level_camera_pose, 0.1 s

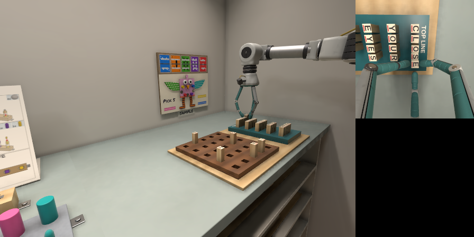R 334 191 809, 1 100 2, -16 -2 99, 24, tips 0 -19 200, 16 10 200, -15 9 200. Base. Camera 258, -1 23 97, 100 5 0
R584548452501600502484498599024t500500500i500500500m500500500 B500500500

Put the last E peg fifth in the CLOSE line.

hold
